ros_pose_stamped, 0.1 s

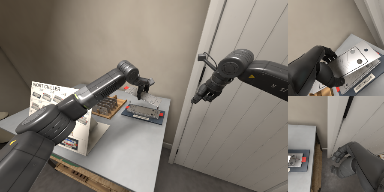R 609 -248 202, 1 46 -89, 70 -63 -32, 14, tips 15 32 124, 24 61 126, 6 61 125, -10 40 66, -22 39 60. L 715 13 174, 17 4 -99, -86 50 -13, 65, tips 15 -8 124, 21 -88 126, 4 -88 125, -13 -87 122, -27 -81 111. Base. Head 1 18. Camera 210 0 476, 85 1 -53, 1 -100 0
right_pose: {position: {x: 0.6095, y: -0.2481, z: 0.2017}, orientation: {x: -0.898, y: -0.369, z: -0.097, w: 0.218}}
right_gripper: {position: 0.0140}
right_thumb: {thumb_x: 0.0153, thumb_y: 0.0323, thumb_z: 0.1240}
right_index: {index_x: 0.0239, index_y: 0.0612, index_z: 0.1255}
right_middle: {middle_x: 0.0060, middle_y: 0.0615, middle_z: 0.1250}
right_ring: {ring_x: -0.0102, ring_y: 0.0400, ring_z: 0.0658}
right_little: {little_x: -0.0216, little_y: 0.0393, little_z: 0.0597}
left_pose: {position: {x: 0.7146, y: 0.0134, z: 0.1735}, orientation: {x: -0.500, y: 0.862, z: -0.026, w: 0.081}}
left_gripper: {position: 0.0650}
left_thumb: {thumb_x: 0.0146, thumb_y: -0.0075, thumb_z: 0.1245}
left_index: {index_x: 0.0209, index_y: -0.0876, index_z: 0.1257}
left_middle: {middle_x: 0.0043, middle_y: -0.0875, middle_z: 0.1252}
left_ring: {ring_x: -0.0126, ring_y: -0.0873, ring_z: 0.1219}
left_little: {little_x: -0.0267, little_y: -0.0811, little_z: 0.1113}
base: {forward: 0.0000, left: 0.0000, turn_left: 0.000}
head: {pan: 0.011, tilt: 0.320}

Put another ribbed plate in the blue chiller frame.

right_pose: {position: {x: 0.5983, y: -0.3034, z: 0.1965}, orientation: {x: -0.937, y: -0.331, z: -0.045, w: 0.103}}
right_thumb: {thumb_x: 0.0156, thumb_y: 0.0316, thumb_z: 0.1240}
right_middle: {middle_x: 0.0060, middle_y: 0.0613, middle_z: 0.1250}
right_ring: {ring_x: -0.0102, ring_y: 0.0401, ring_z: 0.0660}
right_little: {little_x: -0.0213, little_y: 0.0394, little_z: 0.0597}
left_pose: {position: {x: 0.7304, y: 0.0124, z: 0.1497}, orientation: {x: -0.561, y: 0.827, z: -0.023, w: -0.008}}
left_gripper: {position: 0.0501}
left_thumb: {thumb_x: 0.0144, thumb_y: -0.0260, thumb_z: 0.1231}
left_index: {index_x: 0.0208, index_y: -0.0782, index_z: 0.1257}
left_middle: {middle_x: 0.0047, middle_y: -0.0814, middle_z: 0.1243}
left_ring: {ring_x: -0.0119, ring_y: -0.0848, ring_z: 0.1218}
left_little: {little_x: -0.0276, little_y: -0.0846, little_z: 0.1094}
base: {forward: -0.0001, left: 0.0000, turn_left: 0.000}
